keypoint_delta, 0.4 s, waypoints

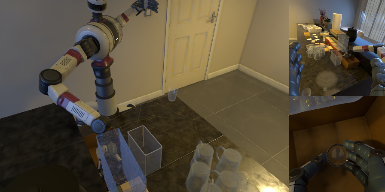R -155 831 552, 16 86 -48, -95 0 -32, 30, tips 0 -23 144, 23 20 146, 0 25 147, -23 18 145. L 6 289 1387, 4 7 -100, -100 -4 -5, 126, tips 0 76 145, 23 -74 147, 0 -74 147, -23 -74 147. Camera 873, 0 58 81, 100 0 0

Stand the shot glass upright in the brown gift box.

R500498501505500502496500499t500497500i500503500m500503500r500503500 L500500500
